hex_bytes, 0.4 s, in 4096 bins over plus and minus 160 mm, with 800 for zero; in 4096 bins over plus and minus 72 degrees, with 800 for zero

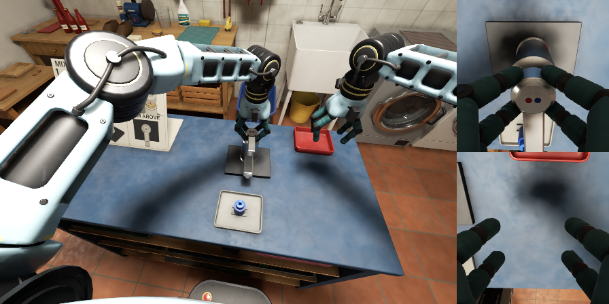R 288 388 379, 0 100 0, 99 0 -11, 58, tips 19 -37 131, 19 37 131, -19 37 131, -19 -37 131. L 73 429 423, 0 100 0, 99 0 -12, 14, tips 20 14 128, 19 -16 129, -19 -18 130, -19 18 130. Base. Head 9 51. Camera 1433, 0 78 63, 100 0 0

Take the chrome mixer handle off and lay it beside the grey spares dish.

8008008008008008007A98008008008008008008008008008008008007C37A268E800800800FFF800800800800800800800800800800800800800800800800800
